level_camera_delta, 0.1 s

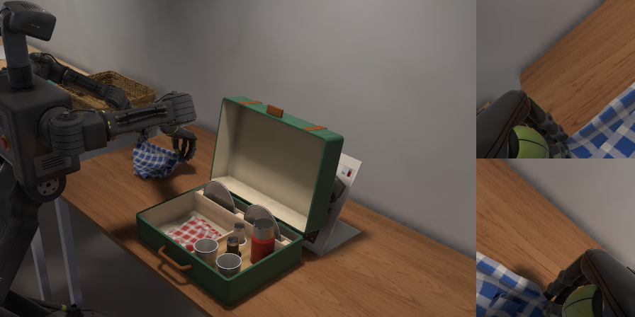R -194 950 1854, 0 100 0, 69 0 72, 0, tips 15 36 125, 23 51 126, 4 51 125, -12 47 122, -28 49 110. L -360 959 2017, -1 100 1, -73 0 -68, 0, tips 16 -38 125, 22 -50 126, 4 -50 126, -13 -46 122, -28 -49 109. Base. Camera 1021, 0 46 89, 100 -1 0

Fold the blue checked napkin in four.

R509460497500503501500t502521492i497488495m501494497r500500500l500500500 L513458499500499500500t501479492i498511495m500507496r500500500l500499500 B500500500
